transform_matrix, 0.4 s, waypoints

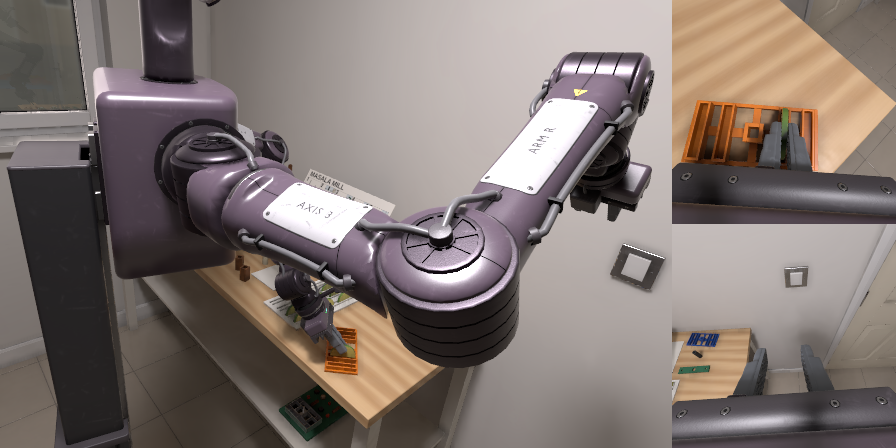R 618 -365 528, 75 23 -62, 30 -96 0, 37. L 417 -17 42, 53 -31 -79, -51 -86 0, 6. Base. Camera -41 -695 721, 47 79 -40, 88 -47 10
right matrix: 0.592 0.295 0.750 0.618 0.182 -0.955 0.233 -0.365 0.785 -0.001 -0.619 0.528; gripper: 0.037
left matrix: 0.677 -0.507 0.533 0.417 -0.398 -0.862 -0.314 -0.017 0.619 0.000 -0.786 0.042; gripper: 0.006
base: 0.000 0.000 0.000

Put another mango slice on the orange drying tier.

right matrix: 0.592 0.296 0.750 0.618 0.182 -0.955 0.233 -0.364 0.785 -0.002 -0.619 0.529
left matrix: 0.677 -0.507 0.533 0.416 -0.398 -0.862 -0.315 -0.017 0.619 0.001 -0.785 0.034; gripper: 0.017
